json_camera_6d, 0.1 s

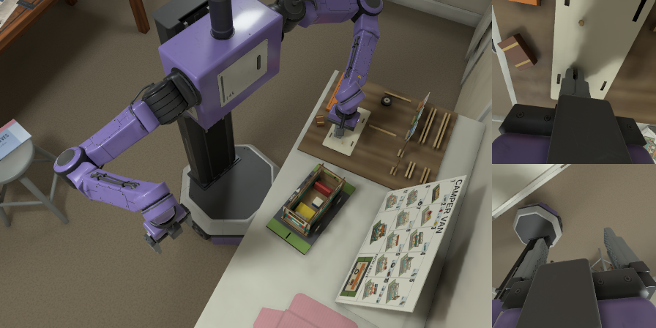R -192 185 1128, 3 49 87, -71 62 -33, 94. L 326 -108 1514, 2 49 87, 88 40 -25, 5. Base. Camera 1298, -3 -49 -87
{"right": {"position": [-0.192, 0.185, 1.128], "rotation": [0.701, 0.611, -0.367, -0.712, 0.620, -0.328], "gripper": 0.094}, "left": {"position": [0.326, -0.108, 1.514], "rotation": [0.471, -0.774, 0.423, 0.882, 0.400, -0.249], "gripper": 0.005}, "base": [0.000, 0.000, 0.000]}

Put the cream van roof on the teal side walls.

{"right": {"position": [-0.192, 0.185, 1.128], "rotation": [0.701, 0.611, -0.367, -0.712, 0.620, -0.329], "gripper": 0.094}, "left": {"position": [0.326, -0.110, 1.511], "rotation": [0.471, -0.774, 0.423, 0.882, 0.400, -0.249], "gripper": 0.000}, "base": [0.000, 0.000, 0.000]}
